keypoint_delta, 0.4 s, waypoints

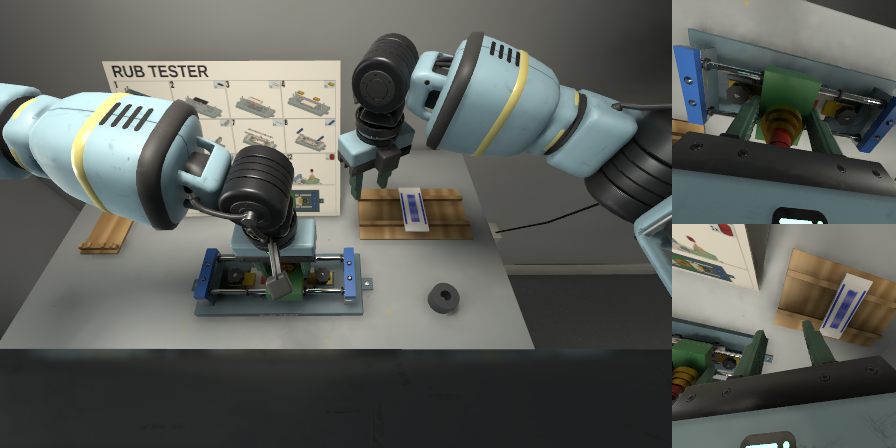R 62 393 350, 0 100 0, 88 0 48, 47. L -85 441 204, 0 100 0, -100 0 0, 58. Base. Head 0 56. Camera 514, 0 83 56, 100 0 0

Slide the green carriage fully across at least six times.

R500499500500500500500500500 L506500500509500500489500500 B500500500 E500500
